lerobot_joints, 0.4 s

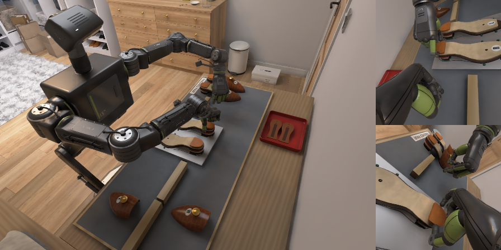R joints 88 -3 -90 69 96 -53 -23, 470 197 73, 11 -1 -99, -1 100 -1, 30, tips 16 17 107, 16 80 111, 7 45 63, -10 43 56, -22 42 51. L joints 85 78 -83 98 113 -70 -37, 430 354 89, -14 1 -99, -57 82 9, 0, tips 21 -44 81, 17 -47 124, 6 -43 74, -10 -40 67, -22 -39 60. Torso joints 329. Base. Camera 757 -474 775, -37 62 -69, 88 47 -5
{"right_j1.pos": 88.0, "right_j2.pos": -3.4, "right_j3.pos": -90.2, "right_j4.pos": 69.0, "right_j5.pos": 95.6, "right_j6.pos": -53.0, "right_j7.pos": -23.2, "right_grip.pos": 31, "right_thumb_x.pos": 15.9, "right_thumb_y.pos": 17.2, "right_thumb_z.pos": 107.4, "right_index_x.pos": 15.8, "right_index_y.pos": 79.7, "right_index_z.pos": 110.7, "right_middle_x.pos": 6.5, "right_middle_y.pos": 44.9, "right_middle_z.pos": 62.6, "right_ring_x.pos": -10.2, "right_ring_y.pos": 42.6, "right_ring_z.pos": 56.0, "right_little_x.pos": -21.9, "right_little_y.pos": 41.6, "right_little_z.pos": 51.2, "left_j1.pos": 84.7, "left_j2.pos": 77.7, "left_j3.pos": -82.7, "left_j4.pos": 97.6, "left_j5.pos": 112.9, "left_j6.pos": -69.7, "left_j7.pos": -36.9, "left_grip.pos": 0, "left_thumb_x.pos": 21.2, "left_thumb_y.pos": -44.1, "left_thumb_z.pos": 80.6, "left_index_x.pos": 17.3, "left_index_y.pos": -46.9, "left_index_z.pos": 124.2, "left_middle_x.pos": 5.8, "left_middle_y.pos": -43.4, "left_middle_z.pos": 74.4, "left_ring_x.pos": -10.0, "left_ring_y.pos": -40.2, "left_ring_z.pos": 66.6, "left_little_x.pos": -22.3, "left_little_y.pos": -38.9, "left_little_z.pos": 60.0, "t1.pos": 328.5, "forward.pos": 0.0, "left.pos": 0.0, "turn_left.pos": 0.0}

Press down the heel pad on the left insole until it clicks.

{"right_j1.pos": 88.1, "right_j2.pos": -3.3, "right_j3.pos": -90.0, "right_j4.pos": 68.9, "right_j5.pos": 95.7, "right_j6.pos": -53.2, "right_j7.pos": -23.3, "right_grip.pos": 31, "right_thumb_x.pos": 15.8, "right_thumb_y.pos": 15.1, "right_thumb_z.pos": 109.0, "right_index_x.pos": 15.8, "right_index_y.pos": 77.9, "right_index_z.pos": 109.0, "right_middle_x.pos": 6.6, "right_middle_y.pos": 44.9, "right_middle_z.pos": 63.6, "right_ring_x.pos": -10.4, "right_ring_y.pos": 43.0, "right_ring_z.pos": 56.4, "right_little_x.pos": -21.5, "right_little_y.pos": 41.6, "right_little_z.pos": 51.3, "left_j1.pos": 84.7, "left_j2.pos": 77.5, "left_j3.pos": -82.6, "left_j4.pos": 97.5, "left_j5.pos": 113.1, "left_j6.pos": -70.1, "left_j7.pos": -37.3, "left_grip.pos": 0, "left_thumb_x.pos": 21.1, "left_thumb_y.pos": -44.2, "left_thumb_z.pos": 80.6, "left_index_x.pos": 17.0, "left_index_y.pos": -48.4, "left_index_z.pos": 124.9, "left_middle_x.pos": 5.9, "left_middle_y.pos": -44.0, "left_middle_z.pos": 75.1, "left_ring_x.pos": -10.0, "left_ring_y.pos": -40.2, "left_ring_z.pos": 66.6, "left_little_x.pos": -22.3, "left_little_y.pos": -38.2, "left_little_z.pos": 60.1, "t1.pos": 328.6, "forward.pos": 0.0, "left.pos": 0.0, "turn_left.pos": 0.0}
